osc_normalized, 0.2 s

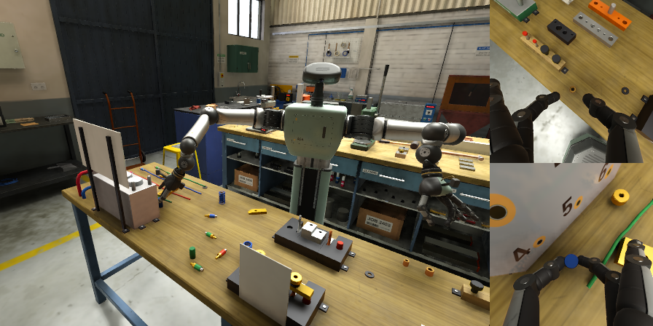R 574 -634 47, 26 -53 -81, -87 -49 4, 16, tips 0 -18 144, 23 89 140, 0 16 146, -23 88 140. L 524 494 190, 53 21 -82, 37 -93 0, 35, tips 0 27 145, 23 -102 129, 0 -26 146, -23 -102 129. Base. Camera 1442 155 655, -87 -35 -35, -38 93 2

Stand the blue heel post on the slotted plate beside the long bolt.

[0.001, 0.041, 0.097, 0.001, 0.003, 0.028, 0.98, 0.000, 0.000, 0.000, 0.000, 0.000, 0.000, 0.000, 0.000, 0.000, 0.000, 0.007, -0.010, 0.000, 0.000, 0.000, 0.000, 0.000, 0.000, 0.43, 0.000, 0.000, 0.000, 0.000, 0.000, 0.000, 0.000, 0.000, 0.000, 0.000, 0.000, 0.000, 0.000, 0.000, 0.000]
